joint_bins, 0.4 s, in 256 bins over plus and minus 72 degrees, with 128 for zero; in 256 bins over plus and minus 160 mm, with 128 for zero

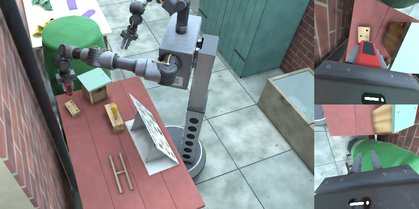R joints 91 51 -94 135 -63 -18 30, 454 -196 259, 31 37 -88, 56 67 48, 27. L joints 94 2 -134 36 -64 37 -99, 694 211 192, 0 0 -100, -76 -65 0, 42. Torso joints 838. Base. Camera -110 1382 1576, 13 -65 -75, -97 -23 4

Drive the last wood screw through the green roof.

128 128 128 128 128 128 128 62 127 128 127 127 129 128 128 74 128 128 128 128
